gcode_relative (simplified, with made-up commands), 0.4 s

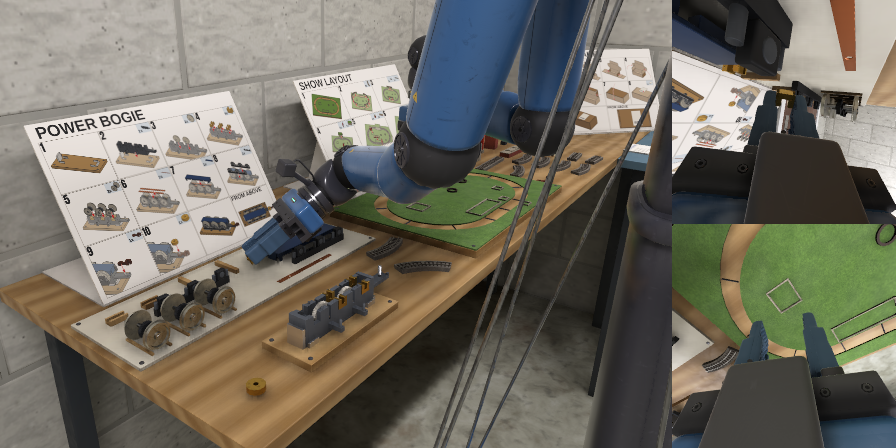R 305 -401 117, 0 0 -100, -64 -77 0, 40. L 494 -9 48, 61 54 -58, -67 75 0, 18. Base. Camera 33 772 460, 34 -86 -37, -93 -37 0

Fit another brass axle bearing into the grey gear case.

T2 G91 G1 X2.1 Y-5.9 Z1.2 A4.8 B-6.1 C-22.0 S13.4
